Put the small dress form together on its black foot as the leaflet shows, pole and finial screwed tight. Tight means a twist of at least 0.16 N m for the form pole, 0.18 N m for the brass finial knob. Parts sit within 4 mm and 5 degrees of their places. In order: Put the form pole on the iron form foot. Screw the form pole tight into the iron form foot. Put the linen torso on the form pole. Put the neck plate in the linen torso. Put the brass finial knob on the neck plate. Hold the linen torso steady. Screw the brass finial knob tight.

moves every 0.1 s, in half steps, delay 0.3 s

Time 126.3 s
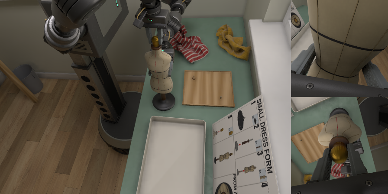C553 R493639417500600500413500550029e458557366 L492684413483523404402500517080e527673539

hold
R500500500500506500500
R499500501500492500500
R499500501500454500500e497494503
R499500501500410500500
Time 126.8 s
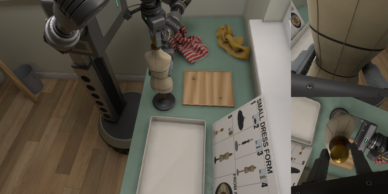C553 R493639417500600500462500592039e458558365 L492684413483523404402500517080e527673539

R500500500500382500500
R500500500500376500500e494492503
R500500500500374500500
R500498500500376500500
R500498500500376500500e494494503
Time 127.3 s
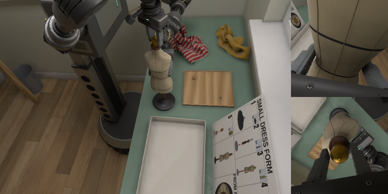C553 R493639417500600500417500555039e458557366 L492684413483523404402500517080e527673539

R500500500500376500500
R500500500500376500500
R500500500500376500500e494492503
R500500500500376500500
R500500500500374500500
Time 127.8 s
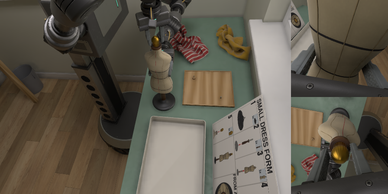C553 R493639417500600500410500456039e457556367 L492684413483523404402500517080e527673539

R499500501500374500500e494494503
R500500500501376499500
R500500500501374499500
R499500499500376500500e494492503
R500500500500376500500
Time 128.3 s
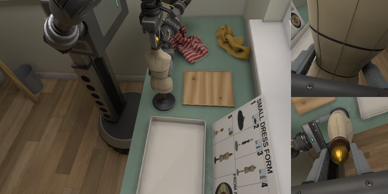C553 R493639417500600500483500401039e456554367 L492684413483523404402500517080e527673539

R500498500500376500500
R500498500500376500500e496494504
R500500500500376500500
R499500501500374500500
R499500501500374500500e494492506
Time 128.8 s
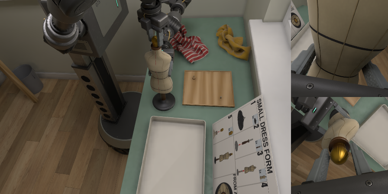C553 R493639417500600500577500436039e455553368 L492684413483523404402500517080e527673539

R500500500500374500500
R500500500500376500500
R500500500500376500500e496494504
R500500500500384500500
R500500500500422500500
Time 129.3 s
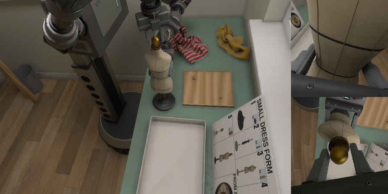C553 R493639417500600500589500545039e454551369 L492684413483523404402500517080e527673539

R500500500500466500500
hold
R500500500500500500500
hold
R497498500500500500488
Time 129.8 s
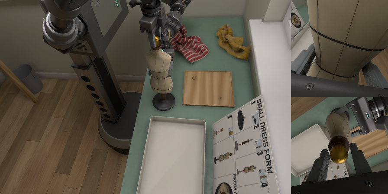C553 R493639417500600500543500590039e453550370 L492684413483523404402500517080e527673539

hold
R497500500500526500500
R499500499500570500500
R499500499500606500500e501502499
R500500500500622500500
R500500500500624500500
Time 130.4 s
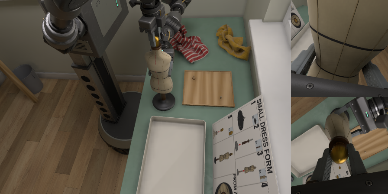C553 R493639417500600500552500585029e453550370 L492684413483523404402500517080e527673539

R499500501500626500500e504506496
R500500500500626500500
R500500500500624500500
R500500500500626500500e503504497
R500500500500624500500
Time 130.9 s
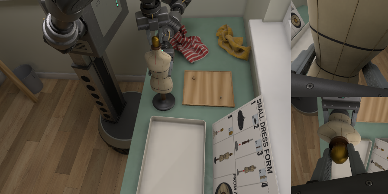C553 R493639417500600500600500501029e454552369 L492684413483523404402500517080e527673539

R500500500500624500500
R500500500500624500500e503506497
R500500500500626500500
R499500501500626500500
R499500501500626500500e504504496
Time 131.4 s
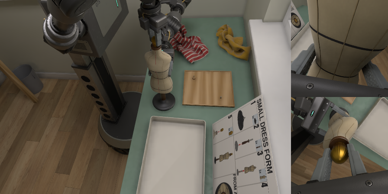C553 R493639417500600500551500414029e455553368 L492684413483523404402500517080e527673539

R500500500500626500500
R500500500500624500500
R500500500500624500500e503504497
R499500499500624500500
R499500499500624500500
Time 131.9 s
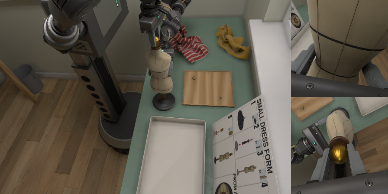C553 R493639417500600500441500419029e456555367 L492684413483523404402500517080e527673539

R499500501500626500500e503506497
R500500500500626500500
R500500500500624500500
R500500500500624500500e504504499
R500500500500598500510
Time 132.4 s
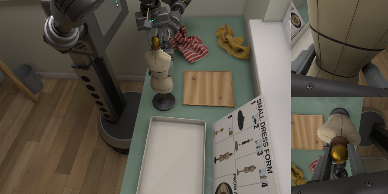C553 R493639417500600500401500510029e457556366 L492684413483523404402500517080e527673539

R500500500500554500500
hold
hold
R499500501500500500500
hold
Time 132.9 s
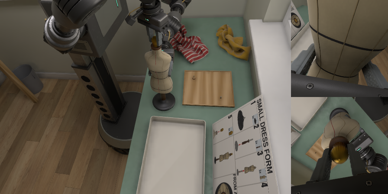C553 R493639417500600500428500569038e458557366 L492684413483523404402500517080e527673539

R499500501500474500500
R500500500500430500500
R500500500500392500500e494494503
R500500500500378500500
R500500500500376500500
R500500500500376500500e496494504
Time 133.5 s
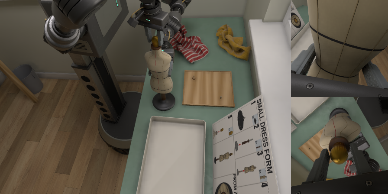C553 R493639417500600500411500546039e458557366 L492684413483523404402500517080e527673539

R500500500500376500500
R500500500500376500500
R500500500500374500500e496492504
R500500500500376500500
R500498500500376500500
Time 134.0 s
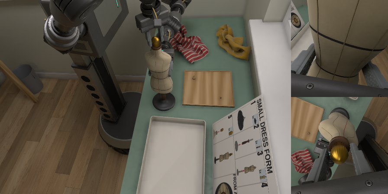C553 R493639417500600500415500447039e457555366 L492684413483523404402500517080e527673539

R499500501500376500500
R500500500500376500500e493492504
R500500500501374499500
R499498499500374500500
R500498500500374500500
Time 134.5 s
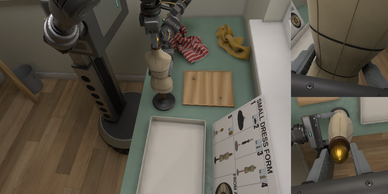C553 R493639417500600500504500400039e456554367 L492684413483523404402500517080e527673539

R500500500500376500500e496492504
R500500500500376500500
R500500500500376500500
R499500501500374500500e496494504
R500500500500376500500
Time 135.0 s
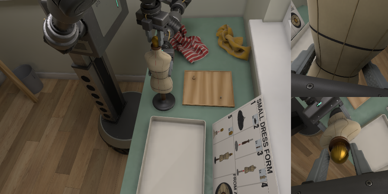C553 R493639417500600500589500454039e455553368 L492684413483523404402500517080e527673539

R500500500500376500500
R500500500500376500500e494494503
R500500500500374500500
R500500500500400500500
R500500500500444500500
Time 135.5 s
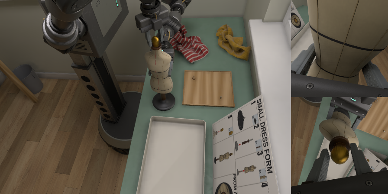C553 R493639417500600500578500562039e454551369 L492684413483523404402500517080e527673539

R500500500
hold
hold
R500498500500502500483
hold
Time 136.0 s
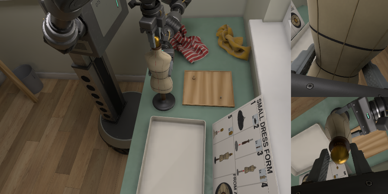C553 R493639417500600500543500590039e453551369 L492684413483523404402500517080e527673539

hold
R499500501
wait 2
R500500500500524500493
R500500500501566501500e501500501
R500500500501602501500
